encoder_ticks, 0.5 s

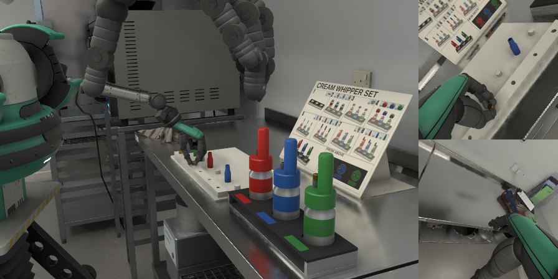R joints 121 96 -74 121 -91 100 -146, 339 -403 398, -1 0 -100, 98 -19 -1, 96, tips 15 -12 123, 21 106 124, 4 106 125, -13 107 122, -28 104 102. L joints 108 111 -123 100 92 -37 -18, 356 556 40, 0 0 -100, -100 5 0, 3, tips 15 -37 124, 24 -55 126, 6 -56 125, -10 -40 64, -21 -40 58. Torso joints 347. Base. Camera 351 -692 426, 5 97 -25, 100 -6 -3
3429,3136,1207,3429,1016,3191,386,96,15,-12,123,21,106,124,4,106,125,-13,107,122,-28,104,102,3276,3311,652,3187,3092,1622,1848,3,15,-37,124,24,-55,126,6,-56,125,-10,-40,64,-21,-40,58,347,0,0,2048

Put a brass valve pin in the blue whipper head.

3427,3136,1206,3429,1015,3189,386,96,15,-12,123,21,106,124,4,106,125,-13,107,122,-28,104,102,3297,3324,770,3301,2995,1485,2025,0,16,-46,121,23,-50,124,6,-51,123,-10,-40,58,-21,-39,54,347,0,0,2048
